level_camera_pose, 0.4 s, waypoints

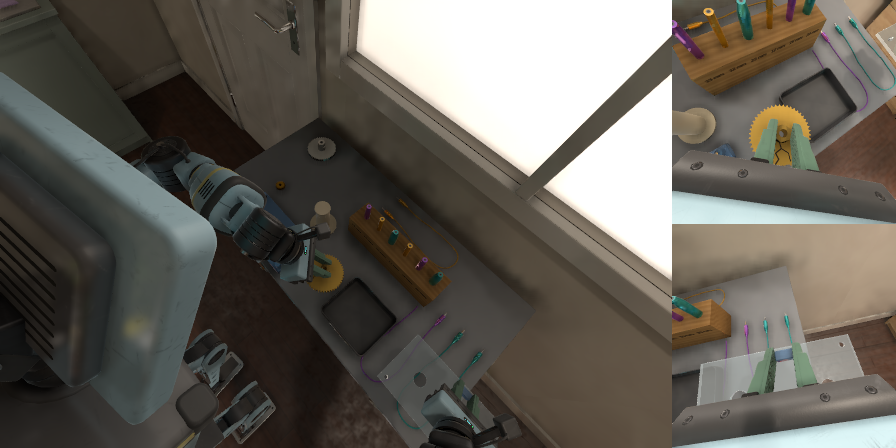R 256 658 -34, 50 75 44, 66 0 -75, 23. L -14 667 217, 54 84 -3, -5 -1 -100, 19. Base. Camera 1574, 1 90 44, 100 -2 0
R564665242550575544566500425023 L496667304554584497495499400019 B500500500

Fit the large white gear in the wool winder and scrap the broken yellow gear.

R564664242550575544566500425000 L517674285556581484473500404000
